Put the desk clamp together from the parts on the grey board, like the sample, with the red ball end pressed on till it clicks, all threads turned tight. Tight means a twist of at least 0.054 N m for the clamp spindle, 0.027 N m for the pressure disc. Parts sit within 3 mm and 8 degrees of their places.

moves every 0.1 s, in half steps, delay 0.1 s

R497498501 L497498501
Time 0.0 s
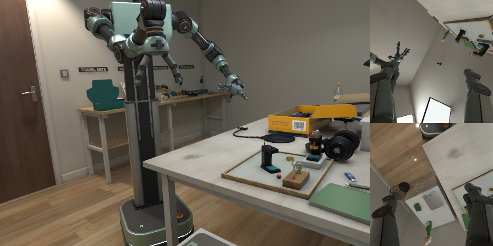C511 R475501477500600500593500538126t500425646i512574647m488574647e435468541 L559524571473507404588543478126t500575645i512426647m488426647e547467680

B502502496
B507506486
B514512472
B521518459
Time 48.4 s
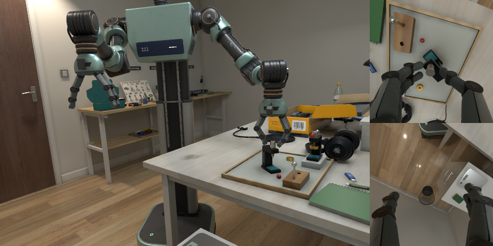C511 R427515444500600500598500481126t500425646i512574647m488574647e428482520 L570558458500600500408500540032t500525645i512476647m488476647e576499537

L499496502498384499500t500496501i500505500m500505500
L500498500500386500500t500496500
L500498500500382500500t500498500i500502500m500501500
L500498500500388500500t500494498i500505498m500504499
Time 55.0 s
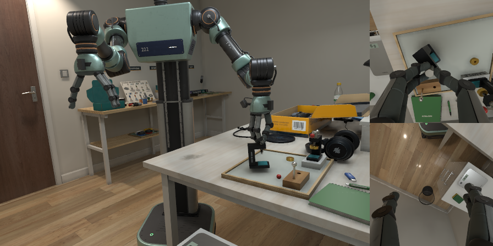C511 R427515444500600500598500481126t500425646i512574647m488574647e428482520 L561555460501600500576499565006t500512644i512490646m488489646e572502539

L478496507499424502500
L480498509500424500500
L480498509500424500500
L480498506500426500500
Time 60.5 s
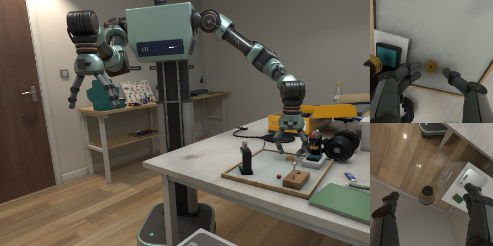C511 R427516444500600500598500481126t500425646i512574647m488574647e428482520 L596576482500600501412499547043t500531645i512471646m488471646e594487556

L499496502
hold
L499502502
L498512503t500496500i500503500m500503500
L497518505500498500500t500500501i500500501m500500501
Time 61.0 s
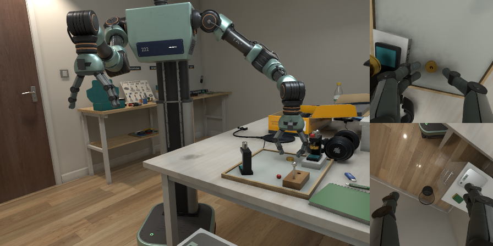C511 R427516444500600500598500481126t500425646i512574647m488574647e428482520 L596577482500600500412500547043t500531645i512471646m488471646e594488556

L497520505t500496500i500504500m500504500
L498516503t500500501i500499500m500499500
hold
Lt500501500
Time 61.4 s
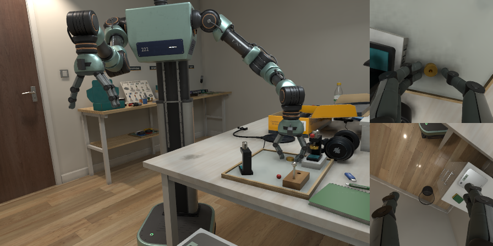C511 R427516445500600500598500481126t500425646i512574647m488574647e428482520 L596581482500600501411500546038t500528645i512474646m488474646e591491555

Lt500497500i500502501m500503501
Lt500495500i500504501
Lm500504500
Lt500495500i500505500m500506500
L496500502500500500500t500495500i500506500m500506500
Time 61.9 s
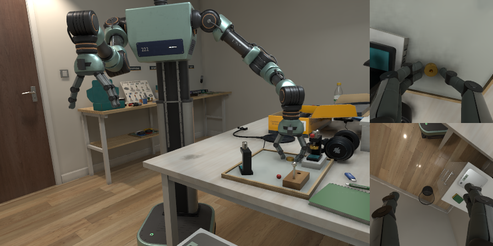C511 R427516445500600500598500481126t500425646i512574647m488574647e428482520 L596581482500600500411500546033t500524646i512474647m488474647e591491555

Lt500495500m500505500
Lt500495500i500506500m500506500
Lt500495500i500507499m500506500
L495502504t500500499m500501500
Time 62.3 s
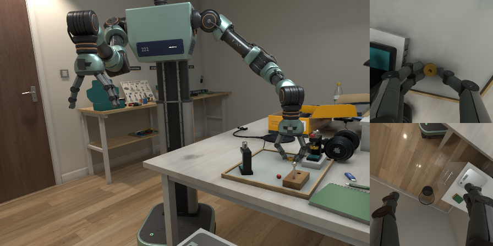C511 R427515445500600500598500481126t500425646i512574647m488574647e428482520 L596580482501600500411501546025t500519646i512475648m488480647e591491555

Lt500500499i500508499
Lt500498499i500501499m500503499
Lt500493498i500502499m500506498
Lt500489497i500505498m500509497
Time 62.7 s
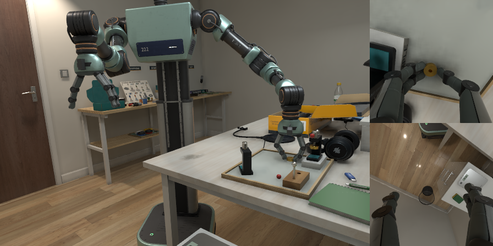C511 R427516445500600500598500481126t500425646i512574647m488574647e428482520 L596581482501600500411501546023t500520645i512480647m488480647e591491555

Lt500487496i500509498m500512497
Lt500489496i500509497
hold
hold
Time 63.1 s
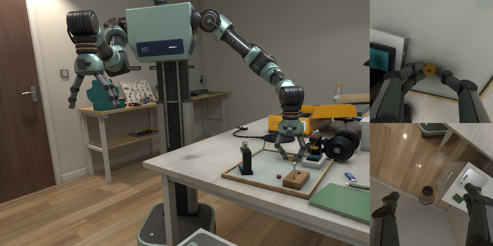C511 R427515445500600500598500481126t500425646i512574647m488574647e428482520 L596581482501600500411500546019t500516645i512480647m488481647e591491555

L486490503499498502500
L471480500499494502500
L447476497500488500500
L423476497500482500500
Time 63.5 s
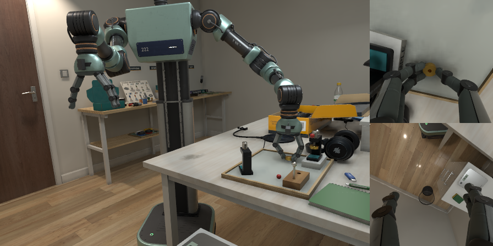C511 R427516444500600500598500481126t500425646i512574647m488574647e428482520 L593579482500600500410500545019t500517645i512480646m488481647e592491556

L408478495500478500500
L403484494500476500500
L402488493500476500500
L402488493499476502500
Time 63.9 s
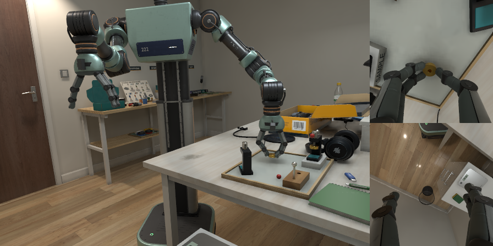C511 R427515445500600500598500481126t500425646i512574647m488574647e428482520 L575575480500600500405500530019t500517645i512480646m488482647e585497557

L406490494501476503500
L411492494502476501500
L430494497500480500500
L451496499500486500500
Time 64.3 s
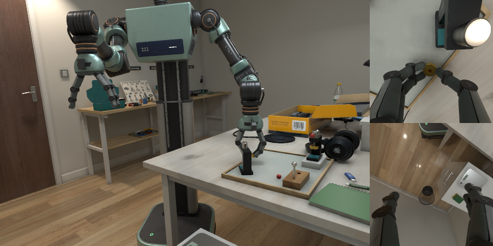C511 R427516444500600500598500481126t500425646i512574647m488574647e428482520 L554574478499600500401499513019t500517645i512480646m488482647e570508556

L477498499500492500500
L493498500
hold
hold
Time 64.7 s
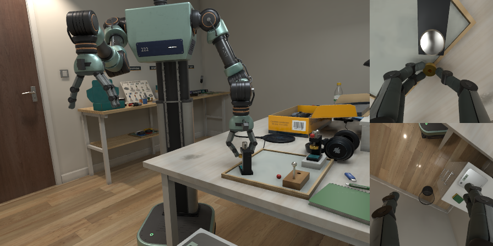C511 R427516444500600500598500481126t500425646i512574647m488574647e428482520 L548573478500600500400499505019t500517645i512480646m488482647e564511556

hold
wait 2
L501500503
hold
hold
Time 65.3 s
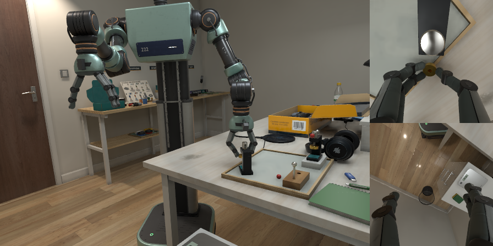C511 R427516444500600500598500481126t500425646i512574647m488574647e428482520 L548574478499600500400499506019t500517645i512480646m488482647e564511556

hold
L496496488501504498500
L495494471502508497500
L493492460502510497500
L492494457504510498500
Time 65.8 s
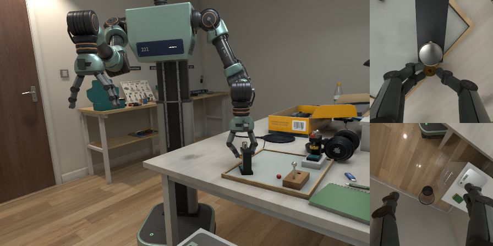C511 R427515445500600500598500481126t500425646i512574647m488574647e428482520 L548573475501600501400500508019t500517645i512480646m488482647e562511553

L496494459504510498500
L497494465502510497500
L496492476502508497500
L497492486501508498500
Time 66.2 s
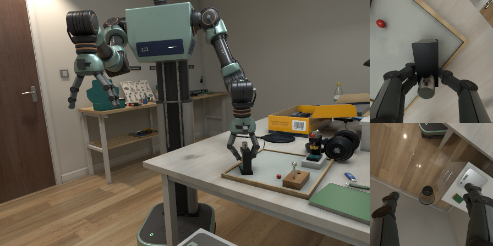C511 R427516444500600500598500481126t500425646i512574647m488574647e428482520 L547573466502600504401502516019t500517645i512480646m488482647e556511543

L498492496
L499492502
L499490502
L499492502
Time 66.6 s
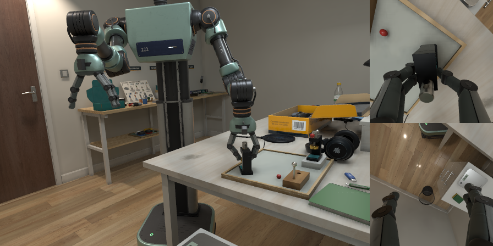C511 R427516444500600500598500481126t500425646i512574647m488574647e428482520 L547572464503600504402502520019t500517645i512480646m488482647e555511540

L499494502m500511496
L499496502500498500500
L499496502500484500500
L499496502498470499500
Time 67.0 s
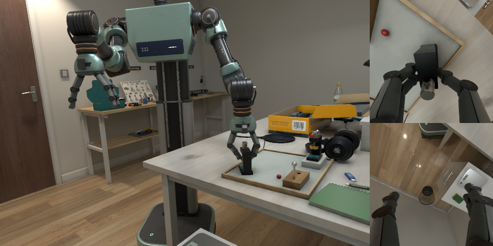C511 R427516444500600500598500481126t500425646i512574647m488574647e428482520 L547571464503600504402502519019t500517645i512480646m488482647e555511540

L499496502498466499500
L499496502500470500500t500492497i500506498m500509497
L499496502500478500500t500497499i500502499m500503499
L499496502500488500500t500501500i500499500m500499500
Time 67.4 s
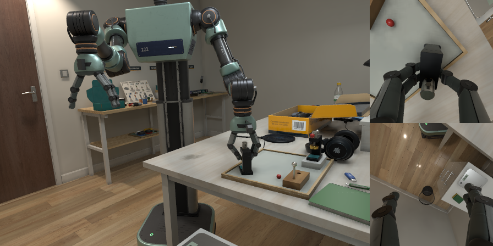C511 R427516444500600500598500481126t500425646i512574647m488574647e428482520 L547571463502600505400502496019t500517645i512480646m488482647e556511540

Lt500502500i500498500m500498500
Lt500503500i500497500m500497500
Lt500504500i500496500m500496500
Lt500513500i500488500m500488499
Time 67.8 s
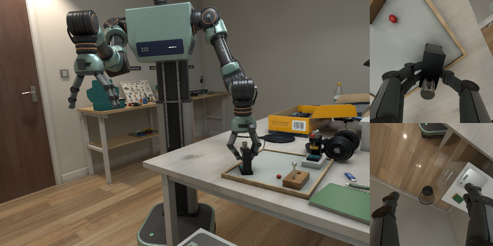C511 R427516444500600500598500481126t500425646i512574647m488574647e428482520 L547571463502600505400502491025t500520645i512478646m488479647e556511540

Lt500515500i500487500m500486499
Lt500513500i500491500
Lm500494500
Li500499500
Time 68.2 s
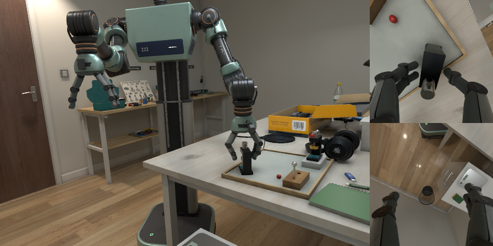C511 R427516444500600500598500481126t500425646i512574647m488574647e428482520 L547571463502600505400502491052t500534646i512466647m488466647e556511540

Li500499500
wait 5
L500484493
L502466482500498500500
L511442472497490501500
L522422467497480501500
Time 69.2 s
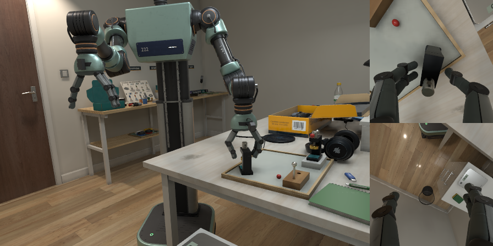C511 R427515445500600500598500481126t500425646i512574647m488574647e428482520 L547568461502600505400502491054t500536646i512465647m488465647e556510538

L532408461498472499500
L542402458498464499500t500496500i500504500m500504500
L548416460497460501500t500488500i500512500m500512500
L550436463496458499500t500488500m500512500
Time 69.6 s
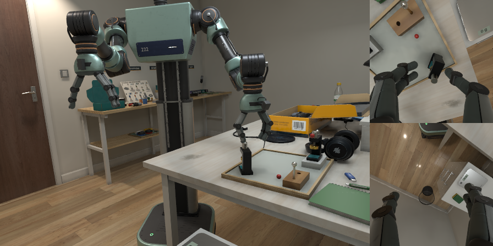C511 R427516444500600500598500481126t500425646i512574647m488574647e428482520 L554549453501600503404502471053t500535646i512466647m488465647e562503529

L545466472496462499500t500488500i500512500m500512500
L539496477497468501500t500495500i500504500m500505500
L534528481497472501500t500496499i500503499m500504499
L529558485497474501500t500497500i500503500m500504500
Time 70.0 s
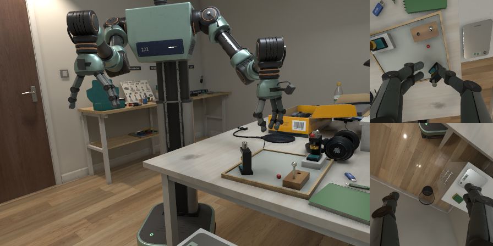C511 R427515444500600500598500481126t500425646i512574647m488574647e428483520 L564542445500600501416501445027t500522646i512478647m488478647e568497523

L522586488498480499500t500495500i500505500m500505500
L514602493498488499500
L507596497t500499500i500501500m500501500
L502586501t500495499i500504499m500505499
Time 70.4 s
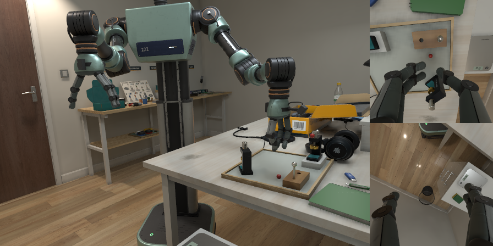C511 R427516444500600500598500481126t500425646i512574647m488574647e428483520 L569559442500600500426500433019t500518645i512482647m488482647e565498522

L499562502t500499500i500502500m500501500
L498540503
L498528503
L498522503t500501500
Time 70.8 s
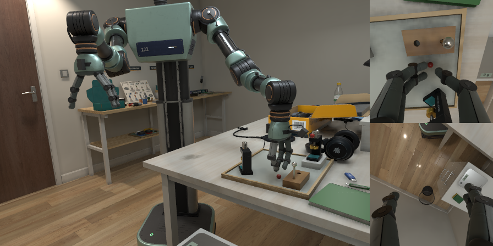C511 R427516444500600500598500481126t500425646i512574647m488574647e428483520 L570574442500600500426500433015t500516645i512484646m488484646e560499519

L499512502
L499502502
hold
hold
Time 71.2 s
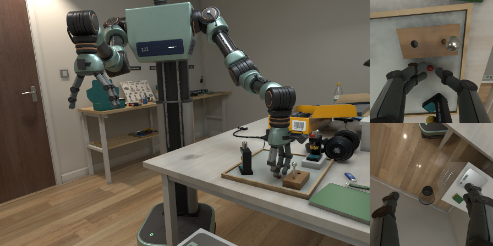C511 R427516444500600500598500481126t500425646i512574647m488574647e428483520 L570578442500600500426500433016t500517645i512484646m488484647e559498518

L498504503
L498510503
L499512502
L499508502
hold
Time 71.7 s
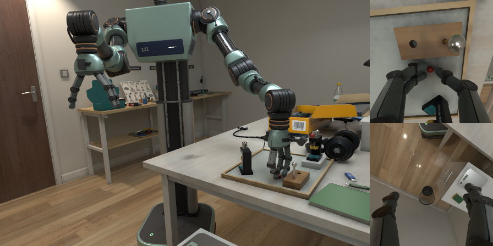C511 R427516444500600500598500481126t500425646i512574647m488574647e428483520 L570580442500600500426500433016t500517645i512484646m488484647e558498518

hold
Lt500496500i500505500m500505500
L498498503500498500500
Lt500496500
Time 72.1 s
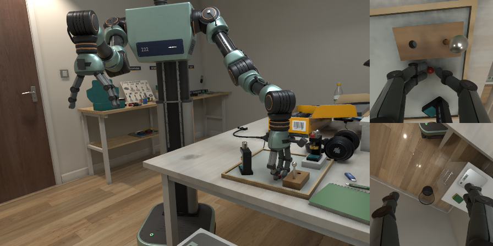C511 R427515445500600500598500481126t500425646i512574647m488574647e428482520 L570581442500600500426500433013t500515645i512486647m488485647e558498517

Lt500496500i500505500m500506500
Lt500496500i500505500m500506499
Lt500496500i500505500
Lt500501500i500500499m500507499
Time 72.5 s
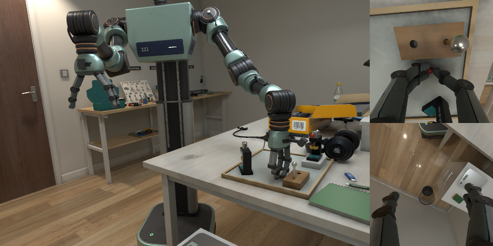C511 R427515445500600500598500481126t500425646i512574647m488574647e428482520 L570581442500600500426500432005t500511646i512490647m488489647e558498517

Lt500498499i500503499m500502499
hold
Lm500500499
hold
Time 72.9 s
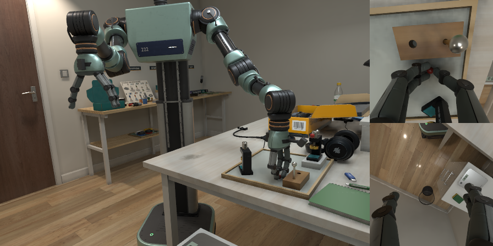C511 R427516444500600500598500481126t500425646i512574647m488574647e428482520 L570581442500600500426500432004t500512645i512490647m488490647e558498517

L499498502
L499496502
L499492502
hold
hold
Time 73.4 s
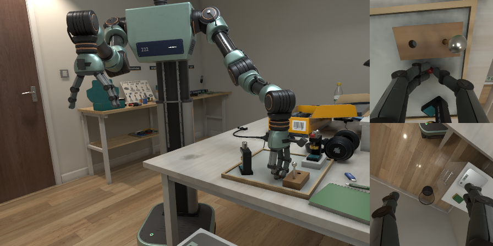C511 R427516444500600500598500481126t500425646i512574647m488574647e428482520 L570580442500600500426500432004t500511645i512491647m488490646e558498517

hold
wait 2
L499494504
hold
L498496503
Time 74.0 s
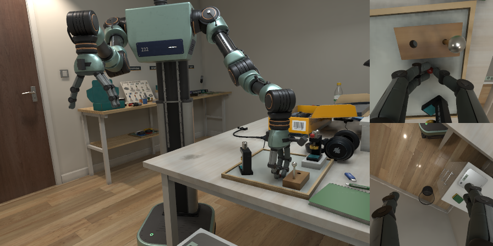C511 R427516444500600500598500481126t500425646i512574647m488574647e428483520 L570580442500600500426500432004t500511645i512491647m488490646e558498518

hold
hold
R495502490494488494500t500508500i500492500m500492500 L498488503
R490506475487472487500t500512500i500488500m500488500 L498478503
R482508457477458480500t500511500i500489500m500489500 L499466502
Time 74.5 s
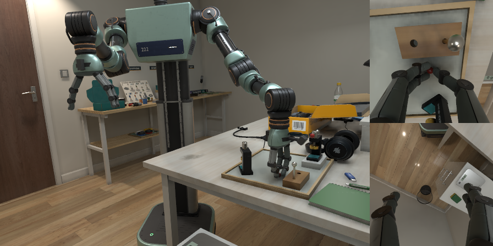C511 R427516442503600498599497488124t500429646i512570647m488570647e428483520 L570578442500600500426500432004t500511645i512491647m488490646e559498518

R477508444466448475500t500509499i500490499m500490499 L494456501500502500500
R473500439460444474500t500507500i500489500m500489500 L477446502499508504500
R469488437453444474500t500506500i500489500m500489500 L457436500500518512500
R462474437446450477500t500506500i500488500m500488500 L432428498496536524500
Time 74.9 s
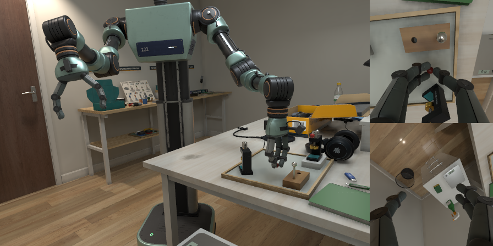C511 R423517429525594478594482529098t500441646i512556647m488556647e417483519 L566569442497600500424498436004t500511645i512491647m488490646e561499521

R454464439441456481500t500507500i500489498m500489498 L412424495493552536500
R446454443439464484500t500507500i500489494m500489494 L402424496490560541500
R445452452444474487500t500508500i500488488m500488488 L399426494484562542500
R454458468457484493500t500508499i500487486m500487486 L396432494480560542500
